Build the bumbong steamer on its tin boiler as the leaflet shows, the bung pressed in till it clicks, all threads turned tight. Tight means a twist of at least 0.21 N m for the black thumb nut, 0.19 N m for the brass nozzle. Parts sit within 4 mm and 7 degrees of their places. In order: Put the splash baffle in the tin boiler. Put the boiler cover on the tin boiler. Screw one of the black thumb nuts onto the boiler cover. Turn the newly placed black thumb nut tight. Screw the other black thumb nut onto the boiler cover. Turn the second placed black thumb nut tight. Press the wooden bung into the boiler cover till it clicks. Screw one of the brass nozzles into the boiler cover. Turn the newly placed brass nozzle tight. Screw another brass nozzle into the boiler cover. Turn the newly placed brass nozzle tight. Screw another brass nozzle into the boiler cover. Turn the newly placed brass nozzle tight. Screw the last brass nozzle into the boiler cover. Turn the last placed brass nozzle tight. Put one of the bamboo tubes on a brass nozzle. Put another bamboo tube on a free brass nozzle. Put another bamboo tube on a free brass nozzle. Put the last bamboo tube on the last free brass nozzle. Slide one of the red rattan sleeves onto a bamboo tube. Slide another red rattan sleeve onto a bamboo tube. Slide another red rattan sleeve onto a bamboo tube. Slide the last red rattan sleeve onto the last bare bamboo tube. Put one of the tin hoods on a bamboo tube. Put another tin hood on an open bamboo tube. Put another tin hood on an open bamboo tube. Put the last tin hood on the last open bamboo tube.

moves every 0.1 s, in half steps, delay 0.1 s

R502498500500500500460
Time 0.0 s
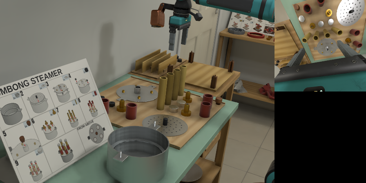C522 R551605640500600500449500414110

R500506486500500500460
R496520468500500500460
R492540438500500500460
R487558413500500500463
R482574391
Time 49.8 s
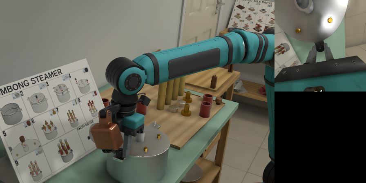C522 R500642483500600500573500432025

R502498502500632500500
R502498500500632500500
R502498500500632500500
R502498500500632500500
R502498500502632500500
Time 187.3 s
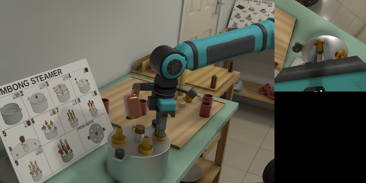C522 R529640512500600500500500400020

R504510501500634500500
R504510501500634500500
R504510500500634500500
R504510500500634500500
R504510500500634500500
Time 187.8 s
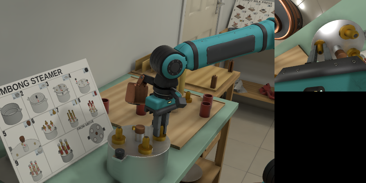C522 R529640512500600500415500447020

R502510500500634500500
R502510500500634500500
R502510500500632500500
R502510500500606500500
R502510500500572500500
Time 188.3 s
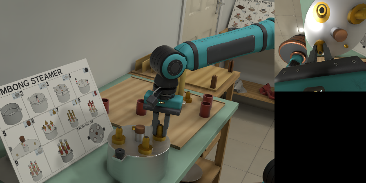C522 R529640512500600500409500541020

R502510500500538500500
hold
R502508502500508500500
hold
hold
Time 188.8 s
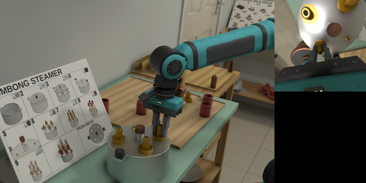C522 R529640512500600500416500554020

R502502500500504500515
R504492500
R504472500
R504448501500500500500
R505434507500494500500
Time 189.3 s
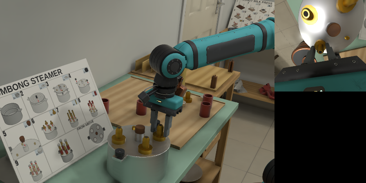C522 R529636512500600500417500555035

R508436519500484500500
R516452548500466500500
R526468581500446500500
R536488610500422500500
R540502624500404502500
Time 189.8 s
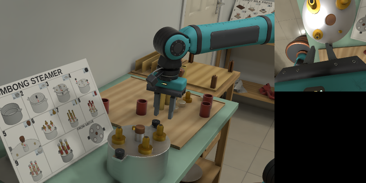C522 R532627524500600500404500528035

R542512626500392502500
R539514620500388500500
R536514614500388500500
R534512609502388500500
R533512605502388502500
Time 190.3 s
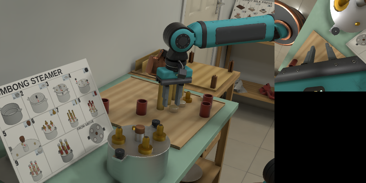C522 R540630551501600499415500447035

R535512600502386502500
R533512599500386502500
R532512597500388500500
R530510595500388500500
R530510593502390500500
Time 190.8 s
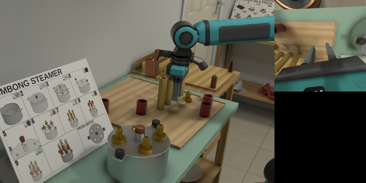C522 R547634572500600499486499401035

R530510591500390502500
R530512591500392502500
R530510591500392500500
R530510593502392500500
R530510593502392500500
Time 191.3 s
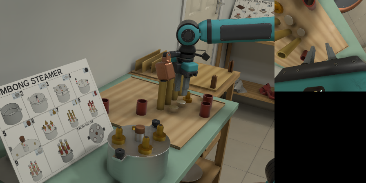C522 R554636593500600499564499423035

R530512597502392500500
R533512599502392500500
R533512603502394500500
R533514607502394500500
R534514613502396500500
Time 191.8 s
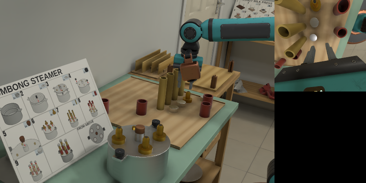C522 R561639615500600499600500495035

R537518616502400500500
R537522616502410500500
R533530605502424498500
R527540583502442498500
R519546556502464498500
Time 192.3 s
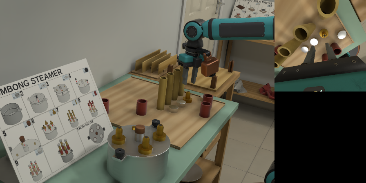C522 R568645639500600499582501558035

R510544529502482500500
R503532510
R502518500
hold
hold
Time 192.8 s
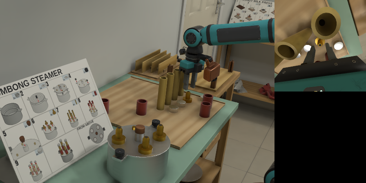C522 R569652642500600500577500564035

hold
hold
hold
R500498496
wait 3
R502512498
